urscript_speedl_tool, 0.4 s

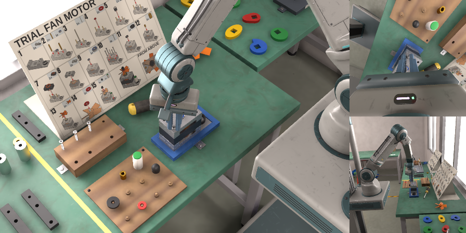R 2 1004 767, -1 100 0, -99 -1 16, 9. Base. Camera 1117, 0 78 62, 100 0 0

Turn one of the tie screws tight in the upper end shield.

speedl(in_tool([0.001, -0.002, 0.001, 0.01, 0.01, 2.19]), a=5)
rq_move(255)
set_base([0.000, 0.000, 0.000])
